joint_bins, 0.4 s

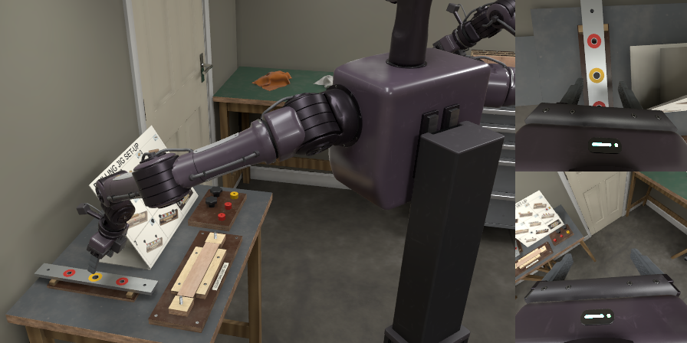R joints 96 128 -61 134 -65 27 -81, 362 -411 517, 71 24 -66, 26 -96 -7, 110. L joints 45 67 -71 67 -41 -18 -62, 522 566 87, 34 24 -91, 60 -80 1, 66. Torso joints 919. Base. Camera -674 795 968, 75 -46 -47, -52 -85 -1

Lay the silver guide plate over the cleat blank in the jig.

128 129 128 128 128 128 128 255 132 106 131 90 124 127 135 152 128 128 128 128
